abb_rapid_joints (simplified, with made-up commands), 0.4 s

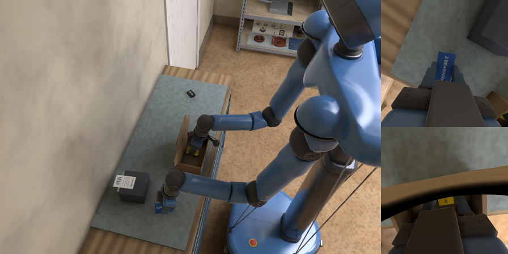R joints -27 8 95 -6 -90 26, 495 -29 50, 24 0 -97, 1 -100 0, 47. L joints 10 9 98 -3 -94 12, 532 310 77, 22 9 -97, 39 -92 0, 40. Torso joints 703. Base. Camera 280 836 1336, 16 -60 -78, -97 -26 0
T_ROB_R: MoveAbsJ [-27.2,8.2,94.6,-6.1,-90.2,25.8], v10, fine, tool0;
T_ROB_R: g_MoveTo 47.3;
T_ROB_L: MoveAbsJ [10.5,9.4,97.9,-2.8,-93.9,11.7], v10, fine, tool0;
T_ROB_L: g_MoveTo 39.7;
Set_torso [703.3];
Set_base [0.0,0.0,0.0];

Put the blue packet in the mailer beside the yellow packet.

T_ROB_R: MoveAbsJ [-24.7,9.2,104.9,-6.0,-102.3,24.0], v200, fine, tool0;
T_ROB_R: g_MoveTo 54.3;
T_ROB_L: MoveAbsJ [10.6,8.4,99.4,-1.1,-93.5,10.8], v20, fine, tool0;
T_ROB_L: g_MoveTo 37.3;
Set_base [-0.1,0.0,0.0];
